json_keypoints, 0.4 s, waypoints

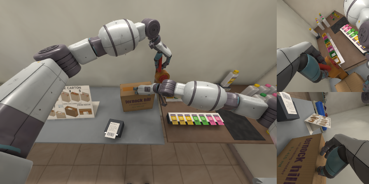R 646 -27 1012, 68 12 -72, -3 99 15, 40, tips 21 28 153, 34 89 155, 9 88 154. L 724 -154 1192, 16 10 -98, -10 99 8, 17, tips 25 -40 153, 32 -78 155, 10 -75 155. Base. Head 0 46. Camera 129 -2 1533, 70 0 -72, 0 -100 0
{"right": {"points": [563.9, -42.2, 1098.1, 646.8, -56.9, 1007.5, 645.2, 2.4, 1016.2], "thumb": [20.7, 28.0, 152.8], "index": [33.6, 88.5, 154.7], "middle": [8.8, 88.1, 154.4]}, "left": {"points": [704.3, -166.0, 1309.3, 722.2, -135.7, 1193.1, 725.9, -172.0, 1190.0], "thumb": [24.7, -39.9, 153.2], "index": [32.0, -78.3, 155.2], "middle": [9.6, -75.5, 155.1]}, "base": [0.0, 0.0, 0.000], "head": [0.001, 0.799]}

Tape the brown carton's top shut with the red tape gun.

{"right": {"points": [565.6, -40.9, 1085.2, 646.4, -58.4, 992.8, 645.6, 3.1, 1001.4], "thumb": [35.4, 25.9, 153.0], "index": [35.3, 88.0, 155.0], "middle": [8.5, 88.3, 154.3]}, "left": {"points": [698.8, -100.8, 1311.7, 719.0, -95.5, 1193.0, 721.3, -116.7, 1194.4], "thumb": [22.7, -63.9, 145.2], "index": [29.8, -52.9, 145.8], "middle": [8.5, -62.6, 149.6]}, "base": [0.0, 0.0, -0.001], "head": [0.004, 0.800]}
